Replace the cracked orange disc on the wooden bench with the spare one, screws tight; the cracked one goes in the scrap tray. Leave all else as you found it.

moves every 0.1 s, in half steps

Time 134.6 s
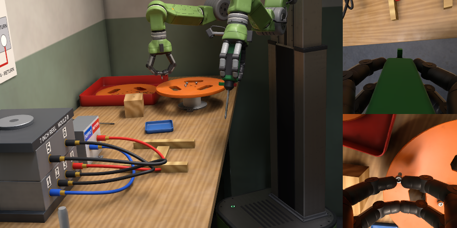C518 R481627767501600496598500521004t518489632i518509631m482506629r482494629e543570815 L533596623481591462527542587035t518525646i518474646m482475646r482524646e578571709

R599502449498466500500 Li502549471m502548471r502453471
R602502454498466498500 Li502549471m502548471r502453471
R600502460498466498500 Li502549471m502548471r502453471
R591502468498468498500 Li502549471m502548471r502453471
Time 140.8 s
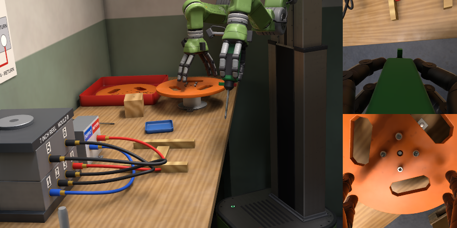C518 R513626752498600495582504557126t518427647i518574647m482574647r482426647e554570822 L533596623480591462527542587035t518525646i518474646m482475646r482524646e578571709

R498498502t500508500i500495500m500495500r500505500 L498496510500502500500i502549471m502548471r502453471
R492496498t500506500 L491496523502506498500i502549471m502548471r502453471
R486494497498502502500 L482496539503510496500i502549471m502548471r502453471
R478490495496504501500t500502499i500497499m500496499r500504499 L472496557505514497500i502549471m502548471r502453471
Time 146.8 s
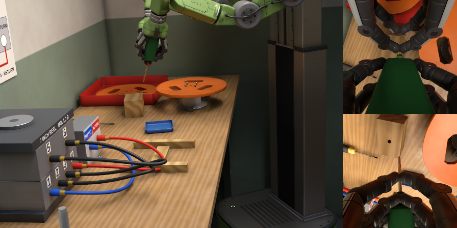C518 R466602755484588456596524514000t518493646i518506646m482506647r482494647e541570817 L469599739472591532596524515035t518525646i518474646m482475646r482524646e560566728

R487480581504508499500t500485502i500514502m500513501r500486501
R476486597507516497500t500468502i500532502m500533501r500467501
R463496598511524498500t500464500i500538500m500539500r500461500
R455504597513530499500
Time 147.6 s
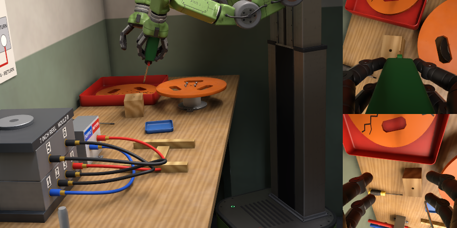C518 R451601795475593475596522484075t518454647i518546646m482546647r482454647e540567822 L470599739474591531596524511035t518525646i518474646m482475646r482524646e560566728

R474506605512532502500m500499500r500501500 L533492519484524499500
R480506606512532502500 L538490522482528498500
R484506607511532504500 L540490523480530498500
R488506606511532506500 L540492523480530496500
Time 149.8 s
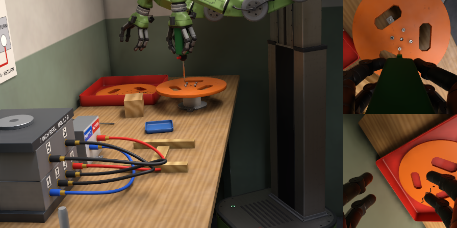C518 R444606852459591511569538439075t518454646i518546646m482545647r482454647e541571828 L500600756501600500571500429035t518525646i518474646m482475646r482524646e570561737

R504496499
hold
hold
hold
L504504501
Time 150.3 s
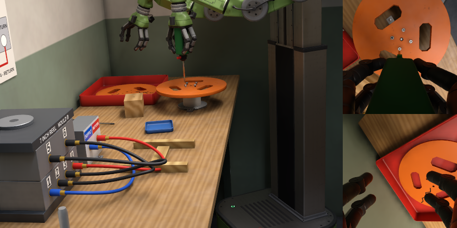C518 R444606852459591511569538439075t518454646i518546646m482545647r482454647e541571828 L500600756501600500571500429035t518525646i518474646m482475646r482524646e570561737

L506510501500498500500
L506508501
hold
hold
hold
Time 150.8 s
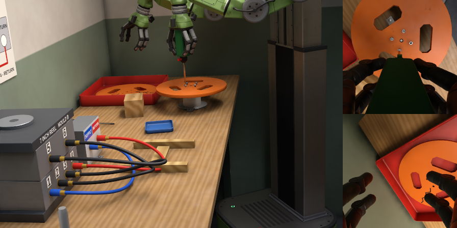C518 R444606852459591511569538439075t518454646i518546646m482545647r482454647e541571828 L501602757501600500571499430035t518525646i518474646m482475646r482524646e571563737

L502502498
L504514499
L504518499
L502516498
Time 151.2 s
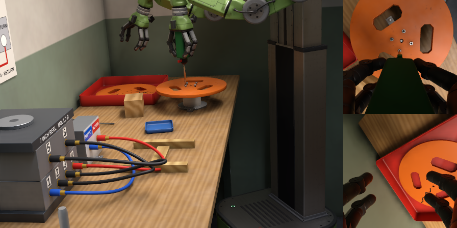C518 R444605852459591511569538439075t518454646i518546646m482545647r482454647e541571827 L501603757501600500571500430035t518525646i518474646m482475646r482524646e571564737

L502518498
L504516499
L502514498t500465482m500547472r500454472
L502514498
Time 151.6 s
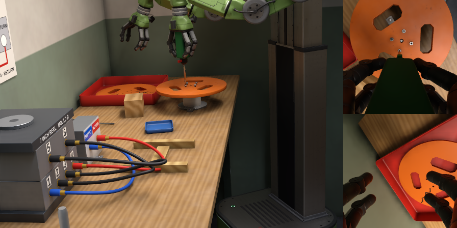C518 R444605852459591511569538439075t518454646i518546646m482545647r482454647e541571827 L501603757501600500571499430035t519525646i518474646m482475646r482524646e571564737

hold
hold
hold
L504514499
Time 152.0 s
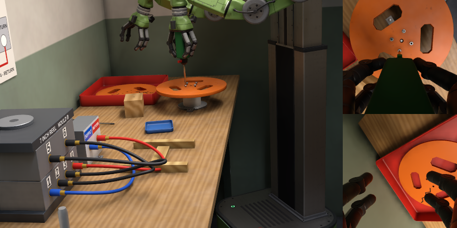C518 R444605852459591511569538439075t518454646i518546646m482545647r482454647e541571827 L501604757501600500571499430035t519525646i518474646m482475646r482524646e571564737

hold
L504514499
hold
L504516499
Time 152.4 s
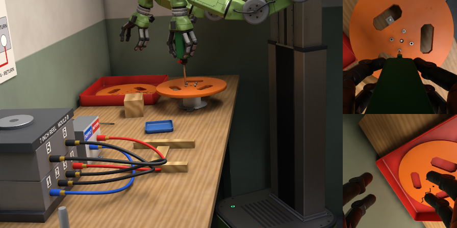C518 R444605852459591511569538439075t518454646i518546646m482545647r482454647e541571827 L501604757501600500571499430035t519525646i518474646m482475646r482524646e571564737

hold
hold
hold
hold
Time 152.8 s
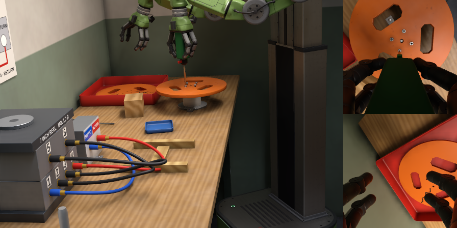C518 R444605852459591511569538439075t518454646i518546646m482545647r482454647e541571827 L501604757501600500571499430035t519525646i518474646m482475646r482524645e571564737

hold
L504516499
hold
hold
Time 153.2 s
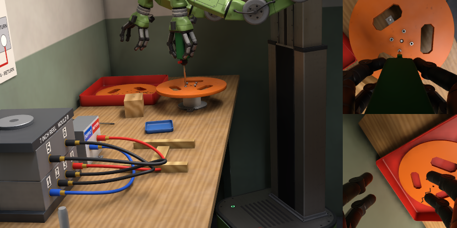C518 R444605852459591511569538439075t518454646i518546646m482545647r482454647e541571827 L501604757501600500571499430035t519525646i518474646m482475646r482524645e571564737

hold
hold
hold
L504514499
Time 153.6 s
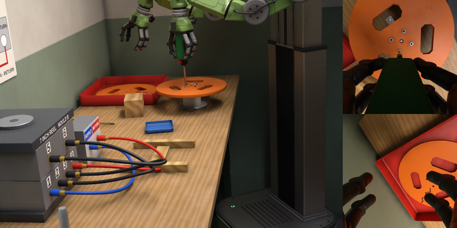C518 R444605852459591511569538439075t518454646i518546646m482545647r482454647e541571827 L501605757501600500571499430035t519525646i518474646m482475646r482524645e571565737

hold
L504514499
hold
hold
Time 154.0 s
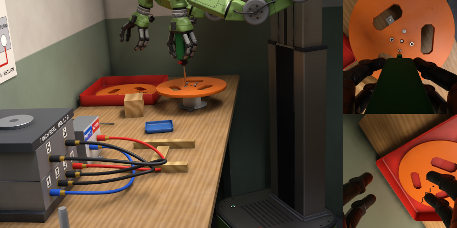C518 R444605852459591511569538439075t518454646i518546646m482545647r482454647e541571827 L501605757501600500572499430035t520524646i518474646m482476646r482524645e571565737

L504516499
hold
hold
hold
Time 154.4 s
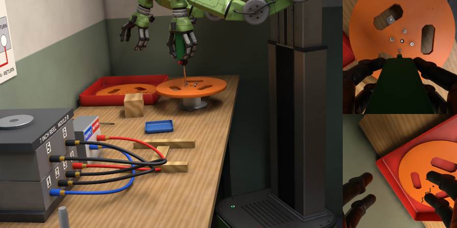C518 R444605852459591511569538439075t518454646i518546646m482545647r482454647e541571827 L501605757501600500573500431035t520524645i518474646m482476646r482524645e571565737

hold
L504514499
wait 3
L504510499502502498500
L504506499502496498500
L504502499500494500500
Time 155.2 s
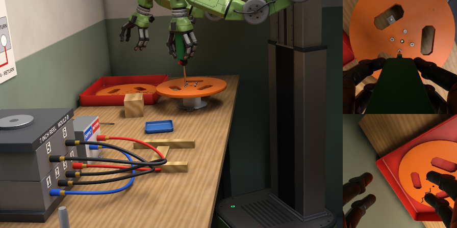C518 R444606852459591511569538439075t518454646i518546646m482545647r482454647e541571827 L501605757501600500575499434035t520524646i518474646m482476646r482523646e571564737

L504496499500496500500
L504486499502498500500
L506476501
L515476507500502500500
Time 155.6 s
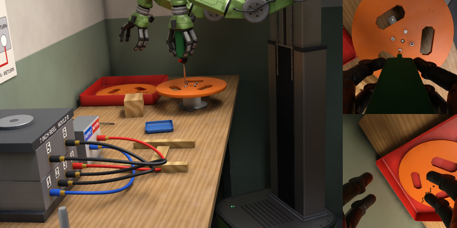C518 R444606852459591511569538439075t518454646i518546646m482545647r482454647e541571828 L501602757501600501576500435035t520524646i518474646m482476646r482523646e571563736

L527490516500504498500
L539496527500508500500
L549498531500510500500
L541498527500508500500
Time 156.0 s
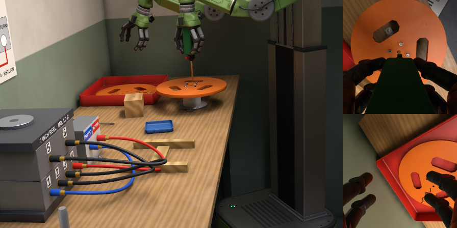C518 R444605853459591511569538439075t518454646i518546646m482545647r482454647e541571828 L509601763501600500572499431035t520524646i518474646m482476646r482523646e577562736

L529498518
L514498509
L508500502
hold
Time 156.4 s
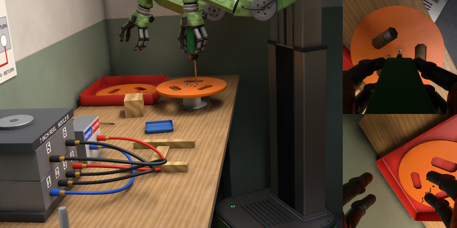C518 R444606852459591511569538439075t518454646i518546646m482545647r482454647e541571828 L512602764501600500571499430035t520524646i518474646m482476646r482523646e579562736

hold
L502498498500502500500
L502508498
L502518500
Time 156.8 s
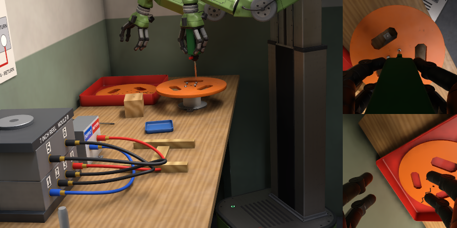C518 R444605852459591511569538439075t518454646i518546646m482545647r482454647e541571827 L512603764501600500571499429035t520524646i518474646m482476646r482523646e579562736

L502520500
L504518499
hold
hold
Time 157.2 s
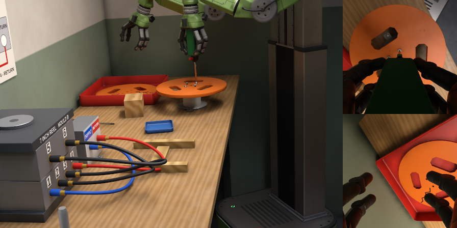C518 R444605852459591511569538439075t518454646i518546646m482545647r482454647e541571827 L512603765501600500571500429035t520525646i518474646m482476646r482523645e579563736

L502516498
L502514498
hold
hold
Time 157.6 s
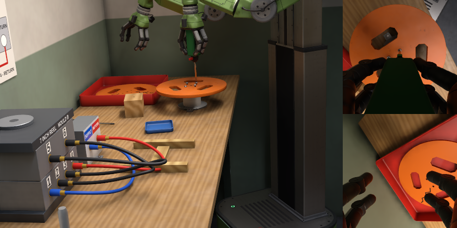C518 R444605852459591511569538439075t518454646i518546646m482545647r482454647e541571827 L511603765501600500571499429035t520525646i518474646m482476646r482523645e579563736

hold
hold
hold
hold
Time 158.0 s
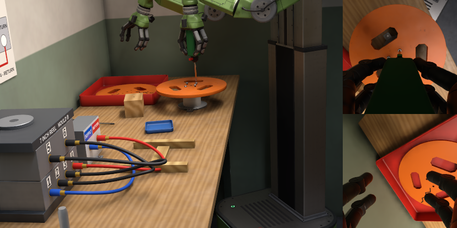C518 R444605852459591511569538439075t518454646i518546646m482545647r482454647e541571827 L511604765501600500571499429035t520525646i518474646m482476646r482523645e579563736

L504512499
L504512499
L504514499
hold
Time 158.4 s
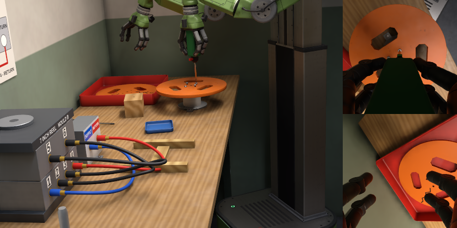C518 R444605852459591511569538439075t518454646i518546646m482545647r482454647e541571827 L511604765501600500571499429035t520525646i518474646m482476646r482523645e579563736

hold
hold
hold
L502514498
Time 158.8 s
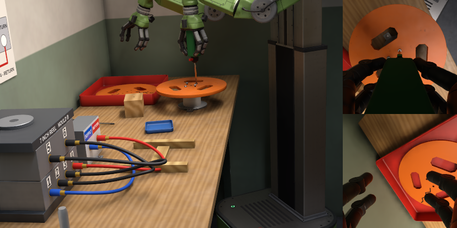C518 R444605852459591511569538439075t518454646i518546646m482545647r482454647e541571827 L511604765501600500571499429035t520525646i518474646m482476646r482523645e579563736

hold
hold
hold
hold
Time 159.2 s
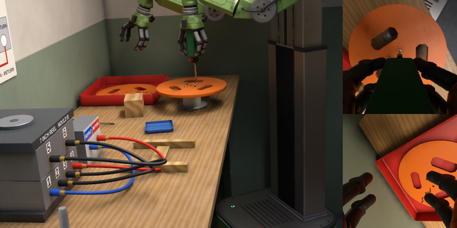C518 R444605852459591511569538439075t518454646i518546646m482545647r482454647e541571827 L511604765501600500571499429035t520525646i518474646m482476646r482523645e579563736

hold
hold
L504512499
hold
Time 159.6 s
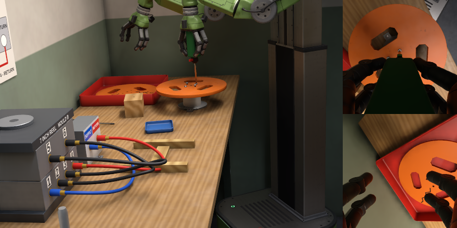C518 R444605852459591511569538439075t518454646i518546646m482545647r482454647e541571827 L511605765501600500571499430035t520525646i518474646m482476646r482524645e579564736

L504512499
hold
L504514499
hold
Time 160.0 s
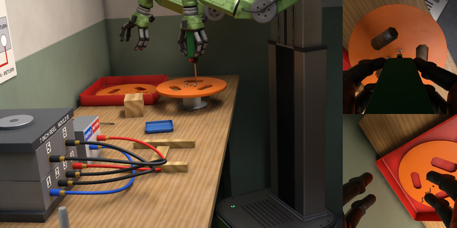C518 R444605852459591511569538439075t518454646i518546646m482545647r482454647e541571827 L511605765501600500572499430035t520524645i518474646m482476646r482524645e579564736

hold
hold
hold
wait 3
L503510496502500498500
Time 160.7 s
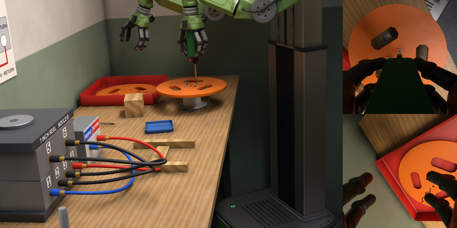C518 R444605852459591511569538439075t518454646i518546646m482545647r482454647e541571827 L511605765501600500572499431035t520524645i518474646m482476645r482524645e579564736

L503506496502496498500
L504502499500494500500
L504496501500494500500
L504486501
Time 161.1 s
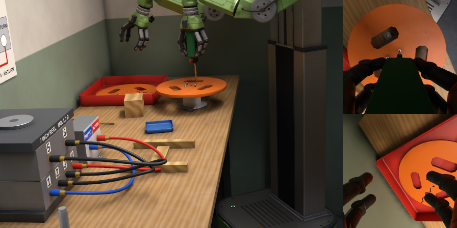C518 R444606852459591511569538439075t518454646i518546646m482545647r482454647e541571828 L511605764502600500576499435035t520525646i518474646m482476646r482523645e579563736

L503476496
L500478480502504500500
L498490461502508500500
L495498454500510502500
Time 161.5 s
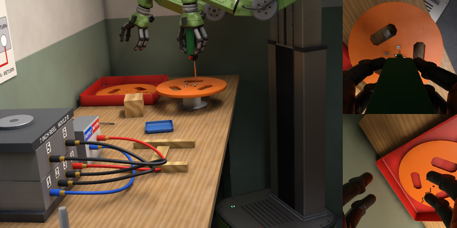C518 R444605853459591511569538439075t518454646i518546646m482545647r482454647e541571828 L511601761501600501574500433035t520525646i518474646m482476646r482523645e580561735

L496500458500510502500
L497496475
L502498490
hold
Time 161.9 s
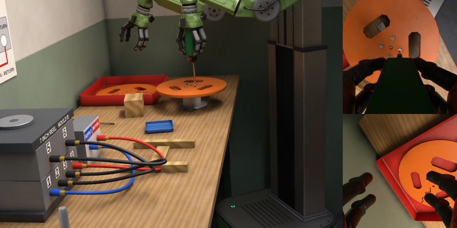C518 R444605852459591511569538439075t518454646i518546646m482545647r482454647e541571828 L510602755501600501571500429035t520525646i518474646m482476646r482523645e580562734

L504498501498500500500
hold
hold
hold
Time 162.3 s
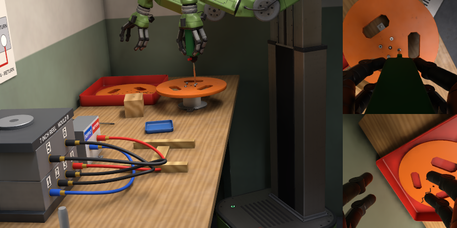C518 R444605852459591511569538439075t518454646i518546646m482545647r482454647e541571828 L510602755501600500571500429035t520525646i518474646m482476646r482523645e580562734

L502508500
L502518500
L502520500
L504518499
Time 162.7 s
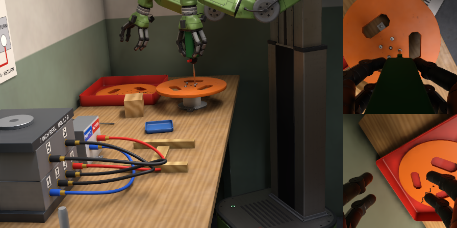C518 R444605852459591511569538439075t518454646i518546646m482545647r482454647e541571827 L510603755501600500571500429035t520525646i518474646m482476646r482523645e580563734

hold
L502516498
hold
hold
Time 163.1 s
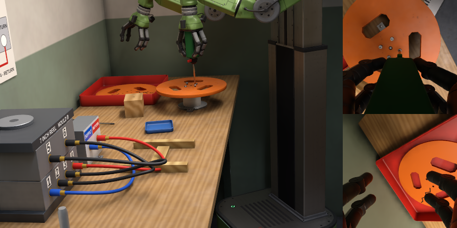C518 R444605852459591511569538439075t518454646i518546646m482545647r482454647e541571827 L510603755501600500571500429035t520525645i518474646m482476645r482523645e580563734

hold
L504514499
hold
hold
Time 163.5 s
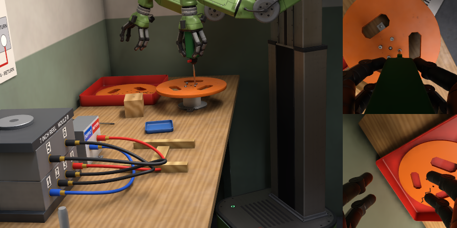C518 R444605852459591511569538439075t518454646i518546646m482545647r482454647e541571827 L510604755501600500571499429035t520525645i518474646m482476646r482523645e580563734

hold
hold
L502514498
hold
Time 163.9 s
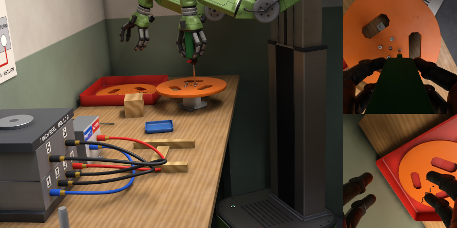C518 R444605852459591511569538439075t518454646i518546646m482545647r482454647e541571827 L510604755501600500571500429035t520525645i518474646m482476646r482523645e580563734

hold
hold
L504514499
hold
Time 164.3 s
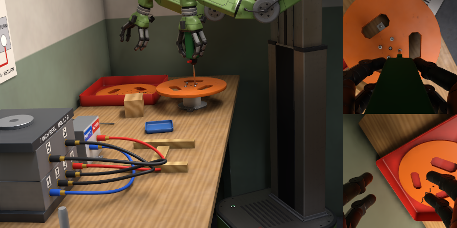C518 R444605852459591511569538439075t518454646i518546646m482545647r482454647e541571827 L510604755501600500571499429035t520525645i518474646m482476646r482523645e580563734

L504514499
hold
L502514498
hold
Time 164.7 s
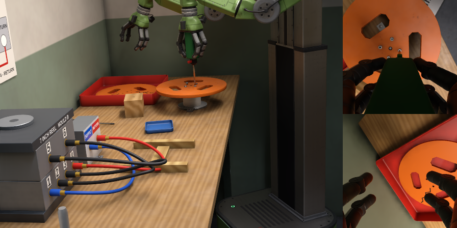C518 R444605852459591511569538439075t518454646i518546646m482545647r482454647e541571827 L510604755501600500571500429035t520525645i518474646m482476646r482523645e580564734

hold
L504514499
hold
hold
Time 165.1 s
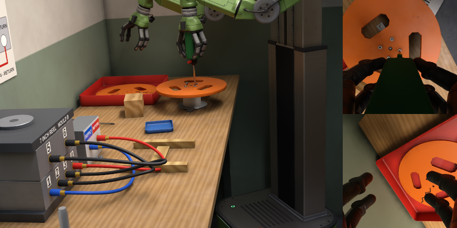C518 R444605852459591511569538439075t518454646i518546646m482545647r482454647e541571827 L510605755501600500571499429035t520525645i518474646m482476646r482523645e580564734

L502512498
hold
hold
L502514498
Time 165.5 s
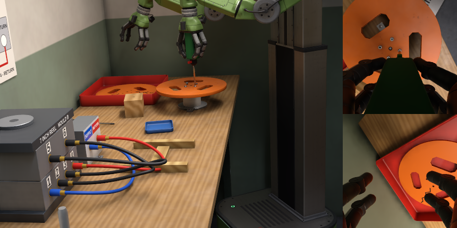C518 R444605852459591511569538439075t518454646i518546646m482545647r482454647e541571827 L510605755501600500571500430035t520525645i518474646m482476645r482524645e580564734

hold
hold
hold
hold
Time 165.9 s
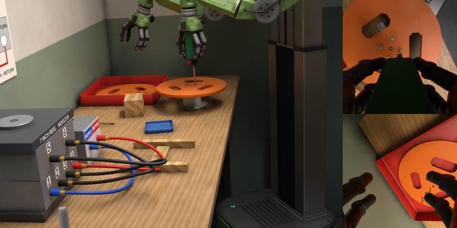C518 R444605853459591511569538439075t518454646i518546646m482545647r482454647e541571827 L510605755501600500572500431035t520524645i518474646m482476645r482524645e580564734

hold
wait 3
L504508499500500500500
L504504499500496500500
L504500499500494500500
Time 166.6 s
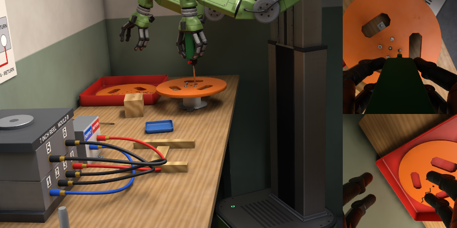C518 R444605852459591511569538439075t518454646i518546646m482545647r482454647e541571827 L510605755501600500574499433035t520525645i518474646m482476646r482523645e580563734

L504494499500494500500
L504484499
L502474500
L496480511502504502500
